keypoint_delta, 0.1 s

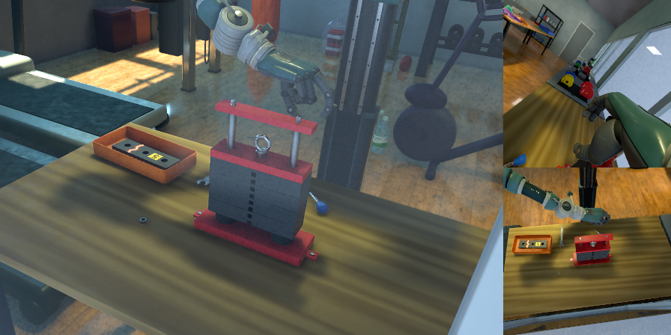R 143 340 834, 38 91 -18, 79 -42 -44, 46, tips 15 16 124, 24 77 125, 6 78 125, -10 40 66, -22 39 60. Base. Camera 1395, 4 49 87, 100 -7 0

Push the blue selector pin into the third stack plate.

R532534500460505524488523552t500500500r500500500l500500500 B500500500
